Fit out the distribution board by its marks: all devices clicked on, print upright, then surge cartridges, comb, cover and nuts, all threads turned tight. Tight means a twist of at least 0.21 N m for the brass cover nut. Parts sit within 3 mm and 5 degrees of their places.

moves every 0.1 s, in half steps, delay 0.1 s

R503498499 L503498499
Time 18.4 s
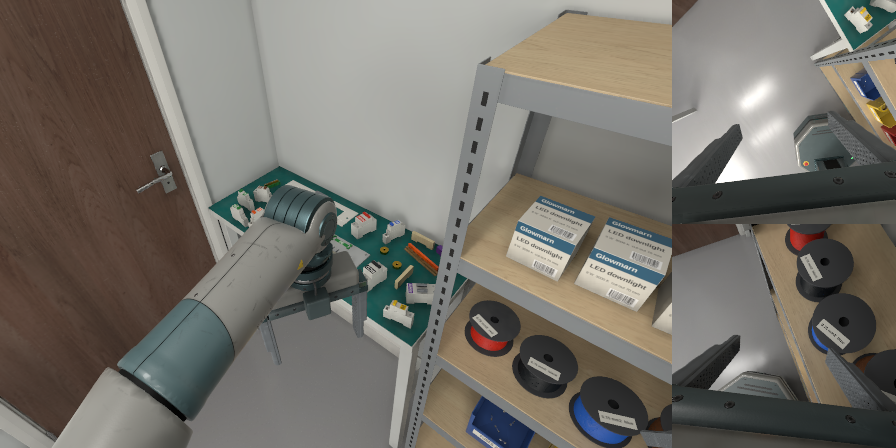C542 R614693308474588540593512535128e680673222 L486642333500600500595500532128e452581256

B500501499
B501505496
B502510492
B504515487
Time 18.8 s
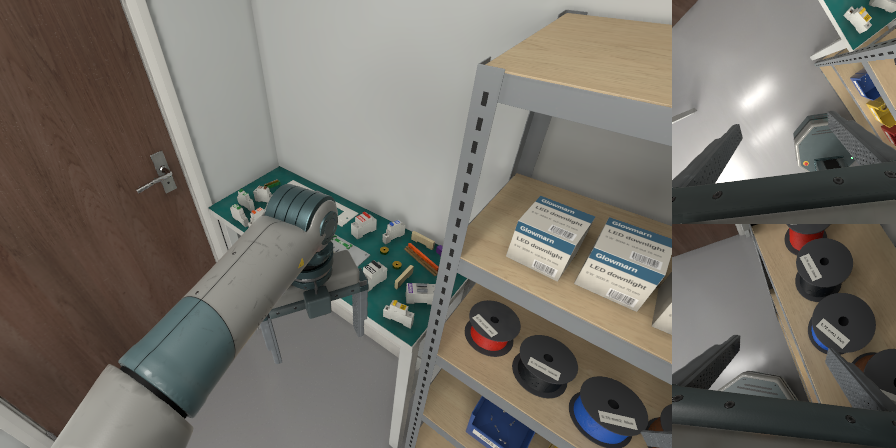C542 R614693307474588540593512534128e678673221 L486642335500600500595500531128e451581257

B505520483
B506525479
B507530476
B508534472
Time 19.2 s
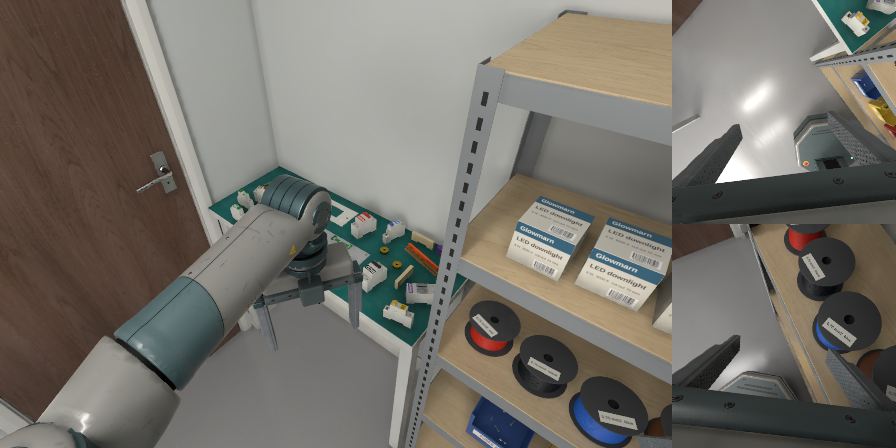C542 R609693306477588542595512528128e668673216 L483643341500600500597500526128e444581266

B510539467
B511543463
B512547460
R498500499 B513550458
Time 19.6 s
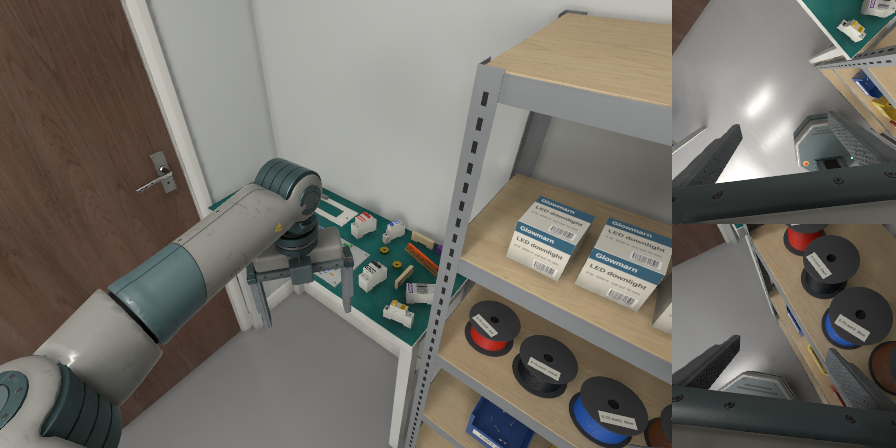C542 R602693304481588544598512518128e651673209 L480642351500600500599500516128e433581281

B515554454
B516558451
B516561448
B517563446
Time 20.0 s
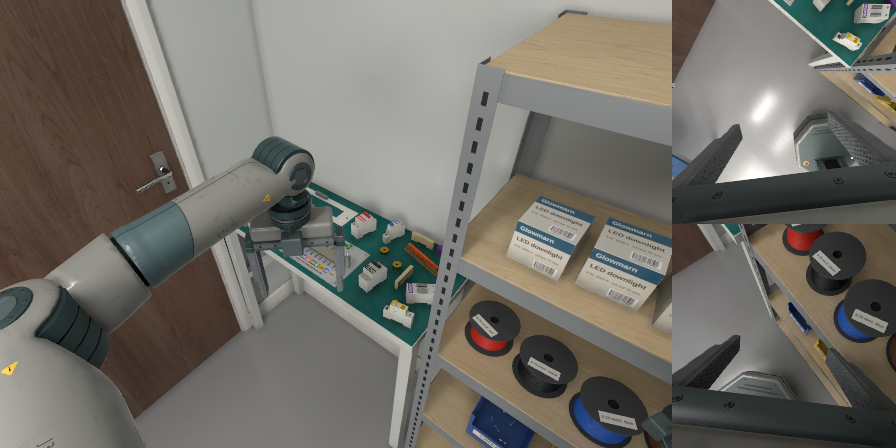C542 R591693303487588546599512505128e626673202 L477642367500600500600500502128e421581304

B518566444
B519569443
B519570441
B520572439
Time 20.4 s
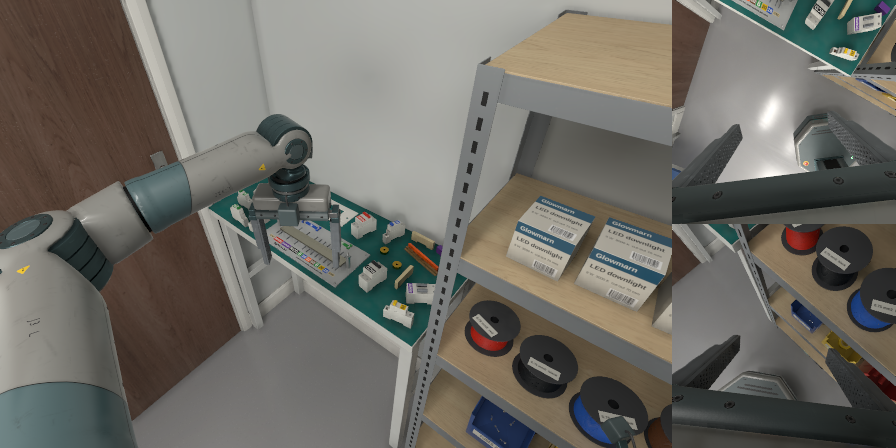C542 R579693303494588547599512490128e604673198 L476642383500600500599500487128e412581325

B521573437
B521574437
L501498498 B521574437
B521575436
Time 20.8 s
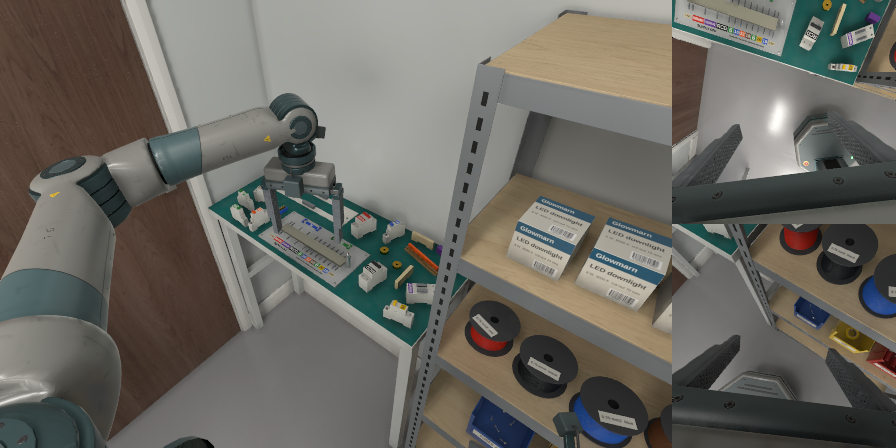C542 R564693306504588548595512470128e563673199 L479643406500600500594500467128e405581365

B521575436
B521575436
B521574437
B521573438
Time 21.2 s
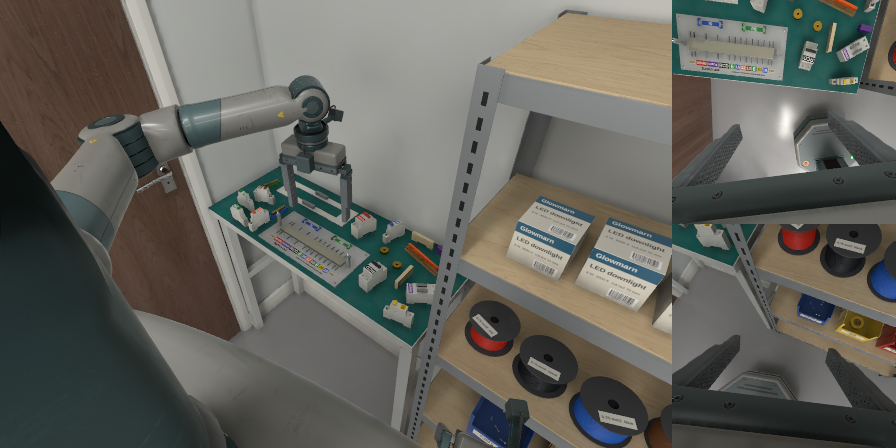C542 R551693312513588546587512453128e530673206 L486642425500600500587500450128e405581400

B520572439
B519570440
B519568442
B518566445
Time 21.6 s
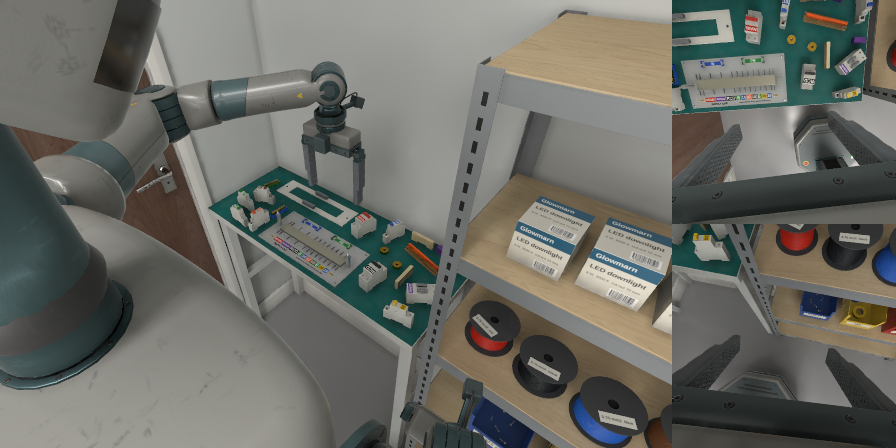C542 R540693319521588543578512438128e501673219 L495643442500600500577500436128e412581431

B517563447
B516560449
B516557451
B514554454
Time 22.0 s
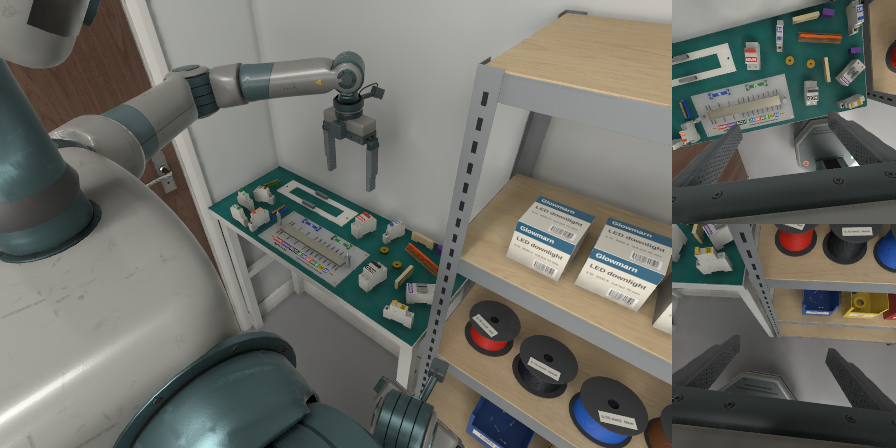C542 R531693327527588539568512427128e477673234 L506643455500600500566500425128e421581457

B513550457
B512547461
B511543464
B509538468
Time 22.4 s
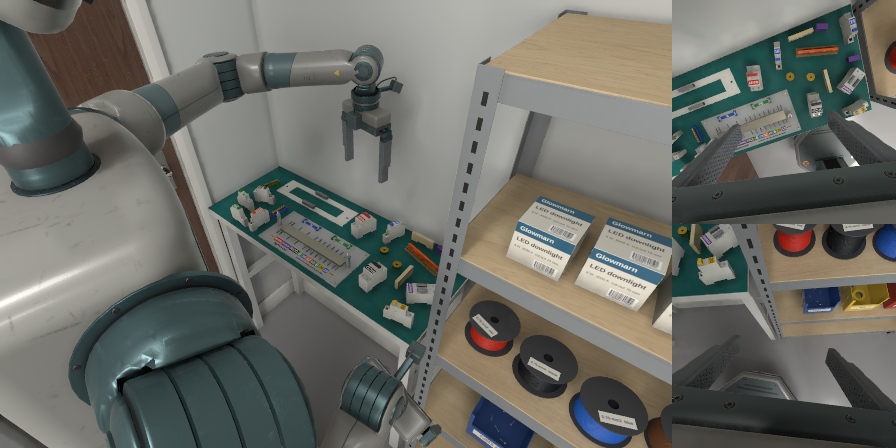C542 R526693333531588536560512421128e465673244 L514643463500600500558500418128e429581472

B508533472
B507529476
B506524479
B505519483
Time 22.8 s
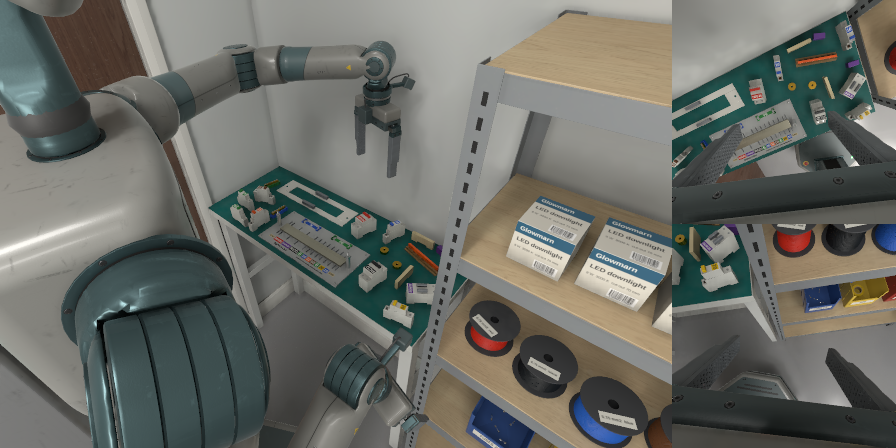C542 R522693339534588534553512416128e452673257 L522643469500600500551500414128e439581487

B503514488
B502510492
hold
hold
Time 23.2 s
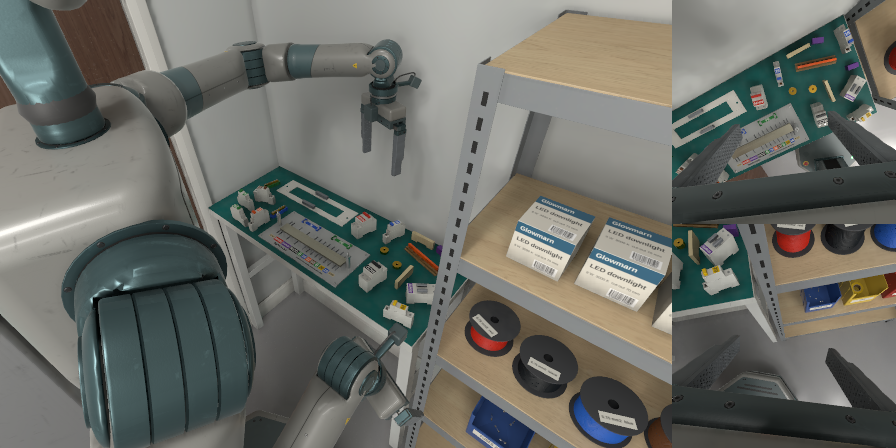C542 R521693340535588533551512414128e448673261 L524643471500600500548500412128e442581491

hold
hold
hold
hold
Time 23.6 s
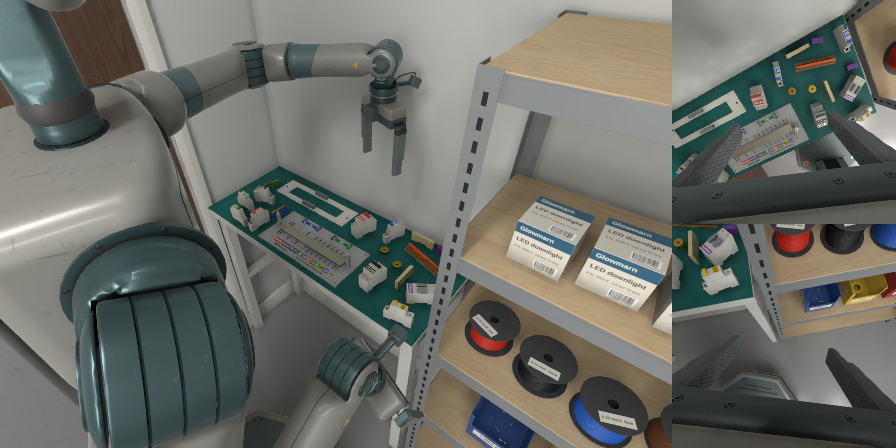C542 R521693340535588533551512415128e449673261 L524642470500600500548500412128e442581491

hold
hold
hold
L486502503
L469510514500498500500
